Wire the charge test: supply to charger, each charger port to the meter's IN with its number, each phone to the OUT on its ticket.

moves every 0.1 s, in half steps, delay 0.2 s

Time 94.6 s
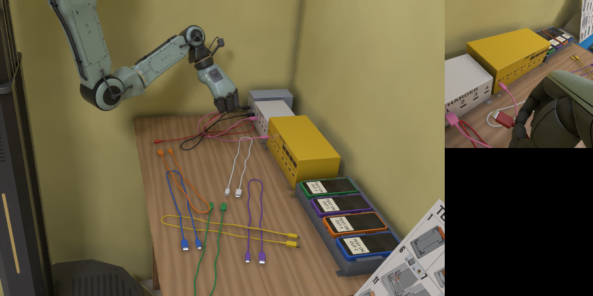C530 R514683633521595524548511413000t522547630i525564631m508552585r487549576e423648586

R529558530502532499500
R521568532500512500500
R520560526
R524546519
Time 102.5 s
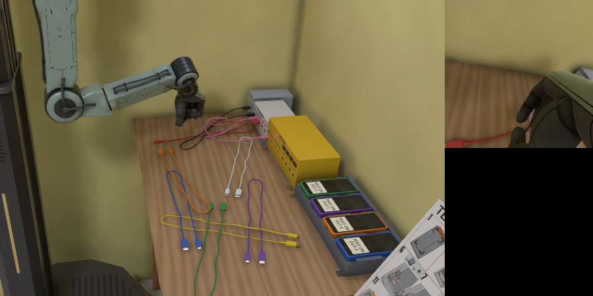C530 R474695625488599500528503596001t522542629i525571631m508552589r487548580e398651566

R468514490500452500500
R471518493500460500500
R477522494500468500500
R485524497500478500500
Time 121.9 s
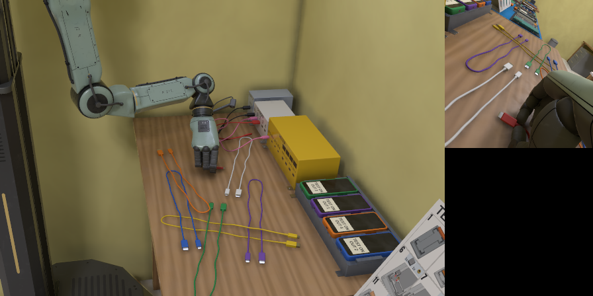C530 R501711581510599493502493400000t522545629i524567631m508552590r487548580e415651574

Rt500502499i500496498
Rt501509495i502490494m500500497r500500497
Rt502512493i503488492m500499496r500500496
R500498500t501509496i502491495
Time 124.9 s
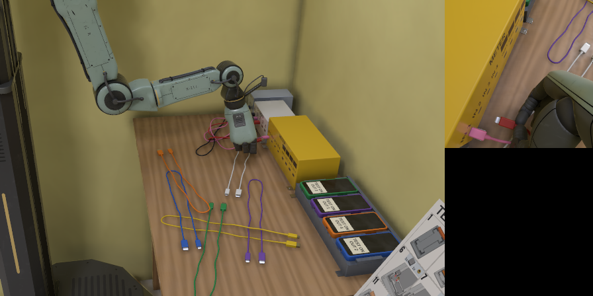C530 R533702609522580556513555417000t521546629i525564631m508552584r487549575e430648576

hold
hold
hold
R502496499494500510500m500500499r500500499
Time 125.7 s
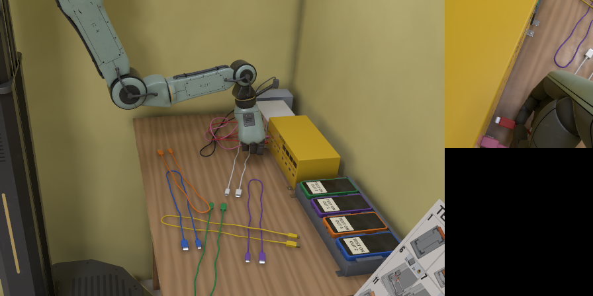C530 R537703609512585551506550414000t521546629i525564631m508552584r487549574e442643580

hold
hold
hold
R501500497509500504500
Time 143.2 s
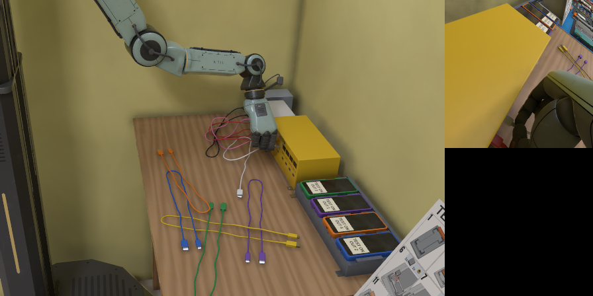C530 R541701601501598517527517405000t522548630i525563632m508554576r487552568e451616587

Ri505480485
hold
hold
hold
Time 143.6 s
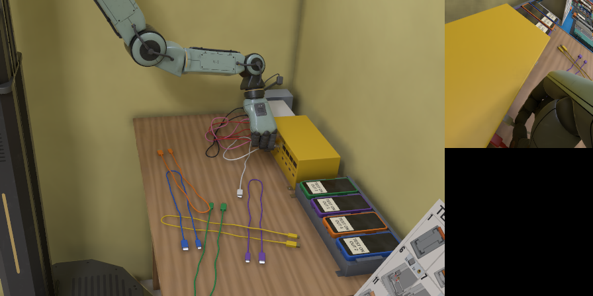C530 R541701601501598517527517405000t522548630i525563632m508554576r487552568e451616588

hold
hold
hold
hold
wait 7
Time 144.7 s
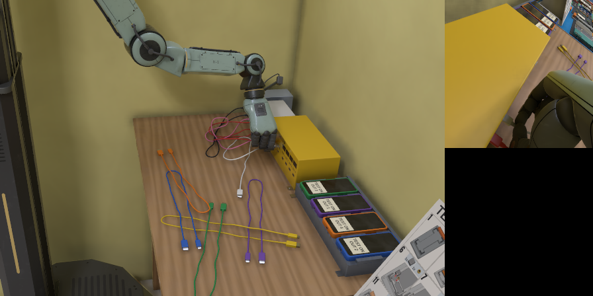C530 R540700601501598517527517405000t522548630i525563632m508554576r487552568e451616587

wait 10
Rt503515489i503485489m500500502r500499502
Rt502503496i501498496m500499504r500498506
Rt501493500i499508499m500497510r500496509
Rt500491500i498510499m499498510r500499507
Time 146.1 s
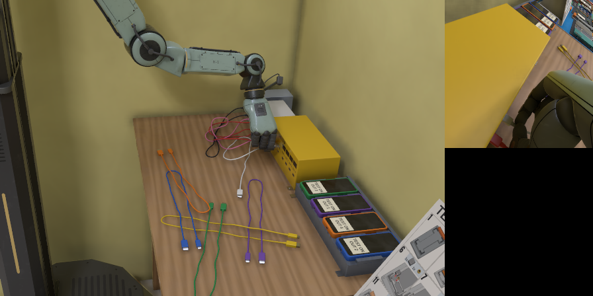C530 R540701601501598517527517405000t522548629i525563631m508554578r487551570e451616587

Rt500491501i498510501m499500509r500499506
Rt500496500i499504501m500500503
Rm500501502
Rt500501500i500499500
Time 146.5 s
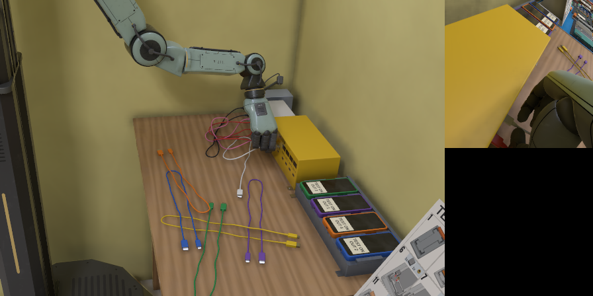C530 R541700601501598518527517405005t522539629i524574631m508552589r487549579e451616588

hold
R499498498
R495486496501500497500
R490472494503500494500
R481462494504496491500
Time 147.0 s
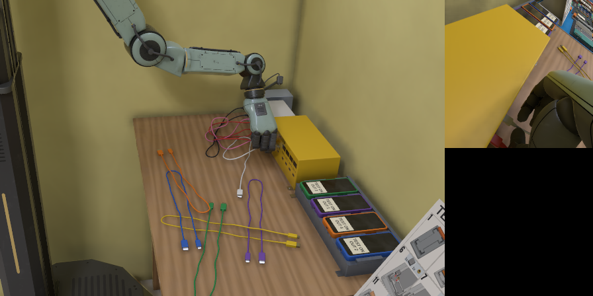C530 R541700601502598518527516405004t522540629i524573631m508553589r487548579e451616587

R469456493503490489500
R464456501502476490500
R460460514501458493500
R460464523501444497500
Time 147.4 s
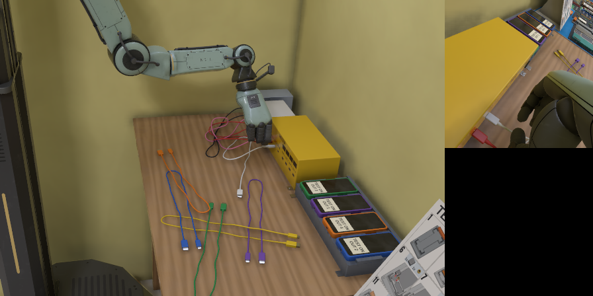C530 R536691600507598520534517407004t522540629i524573631m508553589r487548579e440622583

R462466527501440497500
R465468528501440497500t500500499i500499499
R465470528500440500500t501503498i501496498m500500499r500500499
R465470528500440500500t500501500i500498500m500500501r500500501
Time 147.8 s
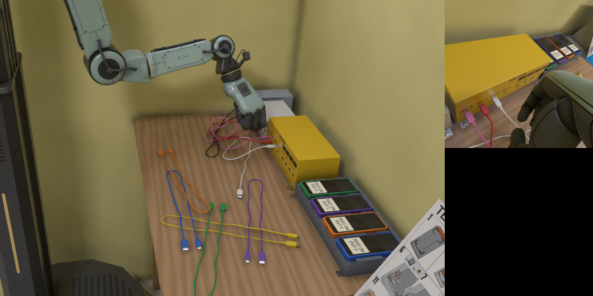C530 R527683605501597522569515429004t522540629i524573631m508553589r487548579e425626577

R467470527502440499500t500502499i500498499m500499500r499500500
R467470527502440499500t501506498i501494498m500500497r500500497
R465470528502440499500t500499500i500499500m500501500r501500500
R465470528502442499500t500498501i500502501m500500501r500500501
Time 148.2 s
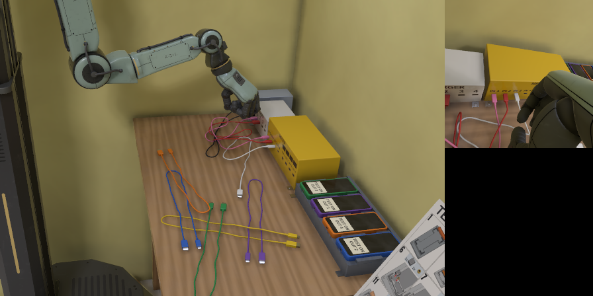C530 R519676611492598520593514467000t522542628i524571630m508552589r486548580e415628573

R465468528502442499500t499497502r500500502
R465468528503440501500m500500501
R465470528501440502500
R467470528500440500500
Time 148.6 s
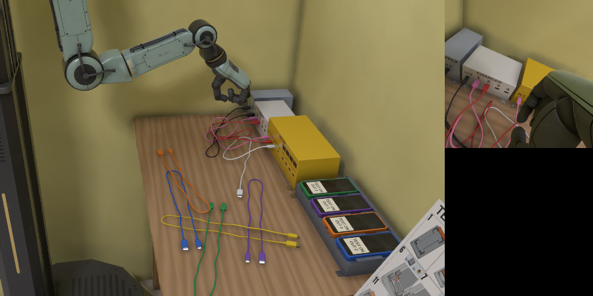C530 R510668618484598515597513518001t522542629i525571630m508552589r487548580e411629571

R466470529503440501500
R466470529503442501500
R467470528501442502500
R468472526501446502500
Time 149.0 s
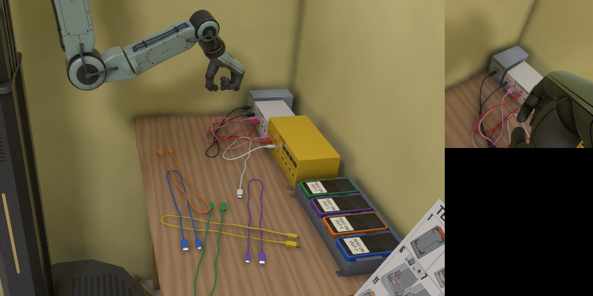C530 R503662623480598508583512555001t522542629i525571630m508553590r487548580e413628571

R470474525502452504500
R474478520502458504500
R480484517501464502500
R484488513501472502500
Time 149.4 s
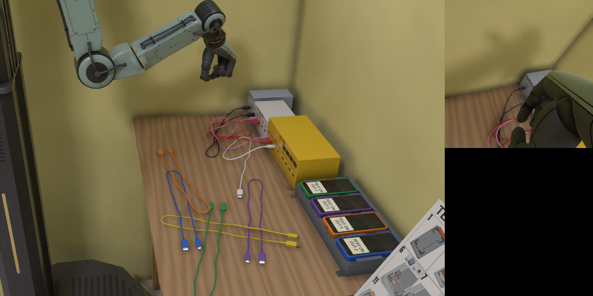C530 R496656629479598500555512583001t522542629i525571630m508553590r487548580e419628573

R487490509501482502500
R494492505501490502500
hold
R500500500
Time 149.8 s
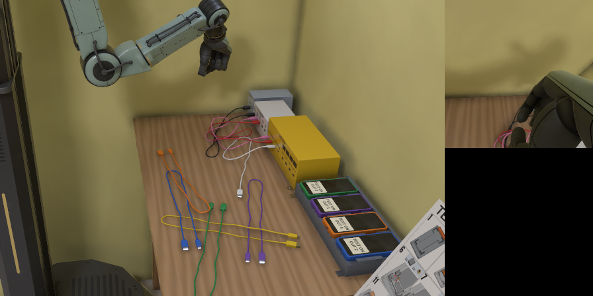C530 R492653631479598497538511592001t522542629i525571630m508553590r487548580e422627575

hold
hold
B504500500
B515500500
B528500500
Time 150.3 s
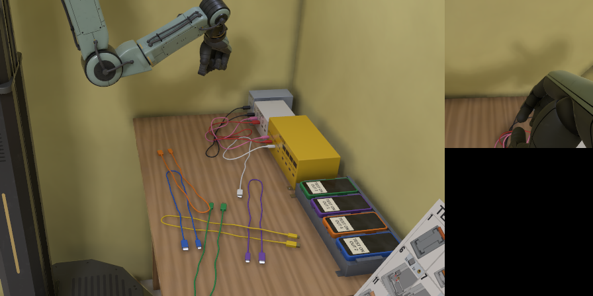C530 R493653631479598497538511592001t522542629i525571630m508553590r487548580e424627575

R508504503 B534500500
R511504503499498503500 B530500500
B518500500
B506500498
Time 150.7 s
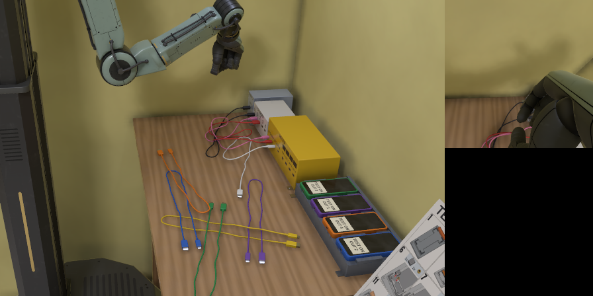C530 R507654634478598496537512592001t522542629i525571630m508553590r487548580e436627578

B499500491
B498500481
B500500470
R509504500 B501500461
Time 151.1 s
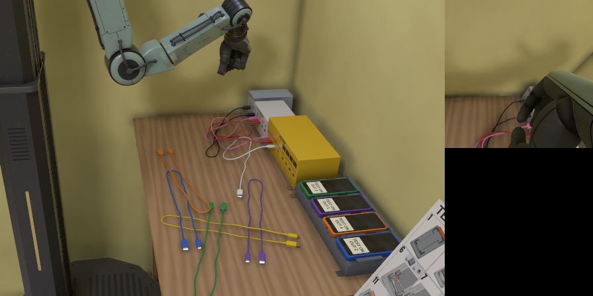C530 R507653633478598497539512592001t522542629i525571630m508553590r487548580e438627578

B500500454
B500500448
R494496497 B500500443
B500500440
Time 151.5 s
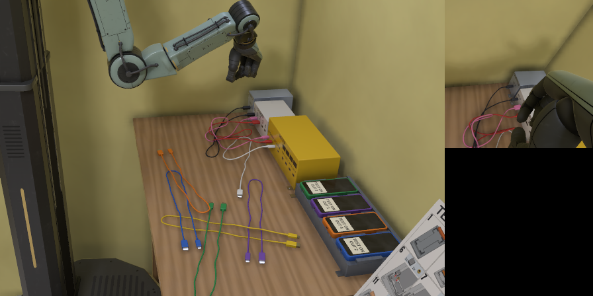C530 R517653616478597500552512585001t522542629i525571630m508553590r487548580e440627572

R503502501500502500500 B500500438
B500500438
B500500440
R497498499 B500500443
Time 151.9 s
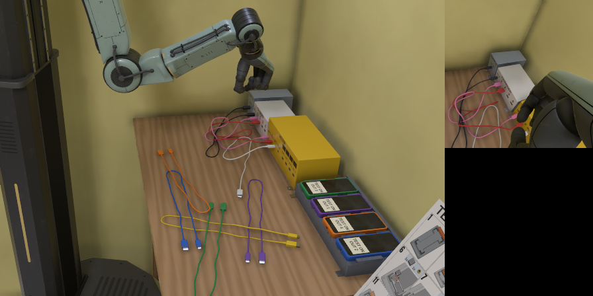C530 R524653593478598504567512573001t522542629i525571630m508553590r487548580e439627565

B500500448
B500500454
B500500462
B500500471
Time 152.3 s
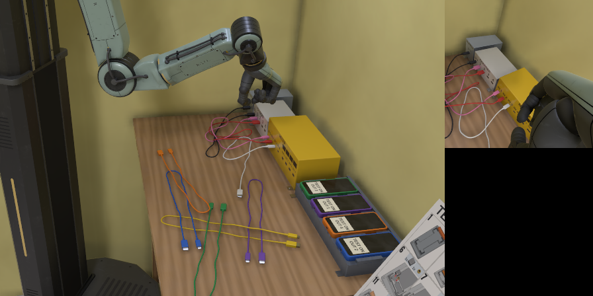C530 R526653574479598508577511562001t522542629i525571630m508553590r487548580e439627560

B500500480
R499500503 B500500490
hold
hold
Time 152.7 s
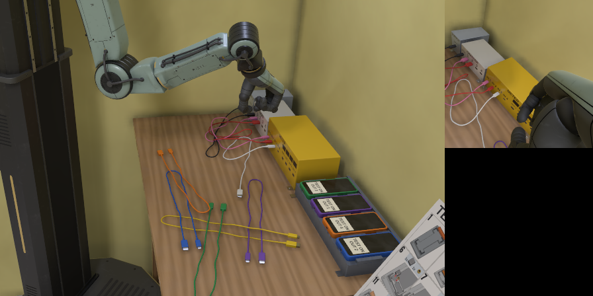C530 R526653564480598509582511556001t522542629i525571630m508553590r487548580e438627556

hold
hold
hold
R502504499500490500500
R504512498500478500500
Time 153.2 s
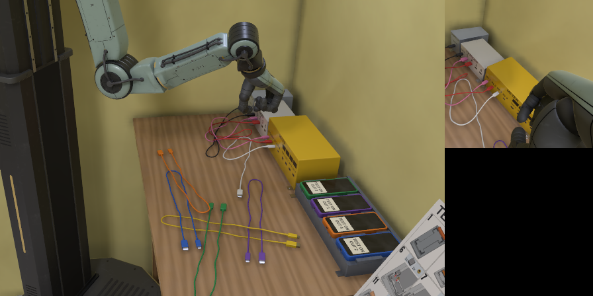C530 R526653564480598509582512556001t522542629i525571630m508553590r487548580e438627556

R508520498500466500500
R511526499500456500500
R515534503498448501500
R523540506498442501500
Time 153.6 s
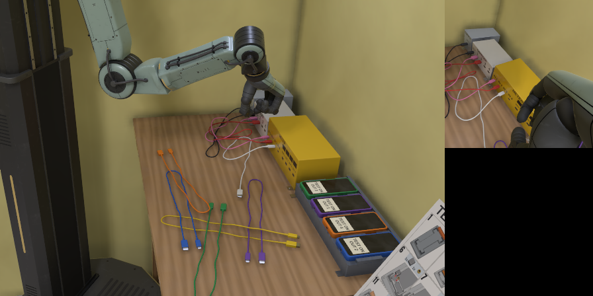C530 R527656564479598506573512568001t522542629i525571630m508553590r487548580e442626555

R531548511500440500500
R536554517501440497500
R537552519501448497500
R538550521502454499500
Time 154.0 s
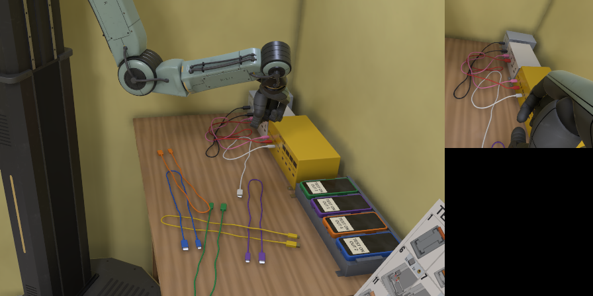C530 R533666565478597495532512594001t522542629i525571630m508553590r487548580e459620553

R532548517502454499500
R522548511501448497500
R509544504502444499500
R496538497503442501500
